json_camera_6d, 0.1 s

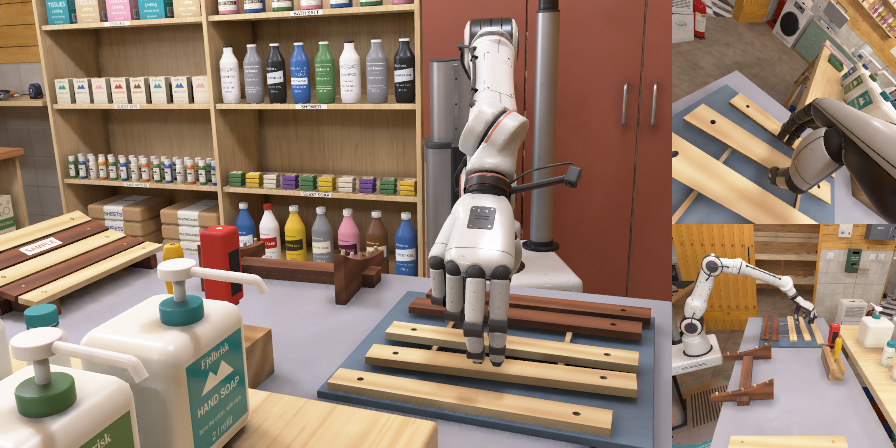R 211 156 965, 4 96 26, -35 26 -90, 52, tips 21 29 176, 33 103 178, 9 103 178, -14 57 94, -30 56 84. Base. Camera 483, -4 -96 -26
{"arm": {"position": [0.211, 0.156, 0.965], "rotation": [0.936, 0.054, -0.347, -0.349, 0.258, -0.901], "gripper": 0.052, "thumb": [0.021, 0.029, 0.176], "index": [0.033, 0.103, 0.178], "middle": [0.009, 0.103, 0.178], "ring": [-0.014, 0.057, 0.094], "little": [-0.030, 0.056, 0.084]}, "base": [0.000, 0.000, 0.000]}

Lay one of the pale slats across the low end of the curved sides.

{"arm": {"position": [0.214, 0.164, 0.968], "rotation": [0.936, 0.052, -0.348, -0.349, 0.257, -0.901], "gripper": 0.052, "thumb": [0.021, 0.029, 0.176], "index": [0.033, 0.103, 0.178], "middle": [0.009, 0.103, 0.178], "ring": [-0.014, 0.057, 0.094], "little": [-0.030, 0.056, 0.083]}, "base": [0.000, 0.000, 0.000]}
